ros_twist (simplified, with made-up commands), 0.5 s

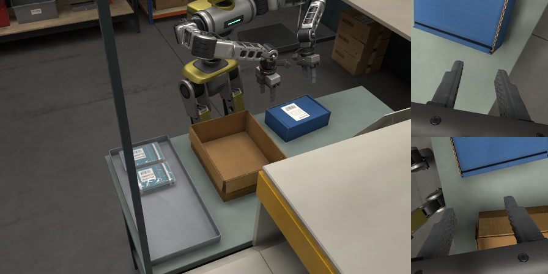R 393 -58 191, 2 10 -99, 98 -20 0, 60. L 407 222 151, 37 -7 -93, -91 18 -38, 40. Base. Camera 1296 -1187 1200, -57 49 -66, 65 76 0

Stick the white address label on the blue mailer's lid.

right_twist: {linear: {x: 0.000, y: 0.000, z: 0.000}, angular: {x: 0.00, y: 0.00, z: 0.00}}
right_gripper: {position: 0.060}
left_twist: {linear: {x: 0.018, y: 0.092, z: 0.127}, angular: {x: 0.00, y: 0.00, z: 0.00}}
left_gripper: {position: 0.070}
cmd_vel: {linear: {x: 0.000, y: 0.000}, angular: {z: 0.000}}
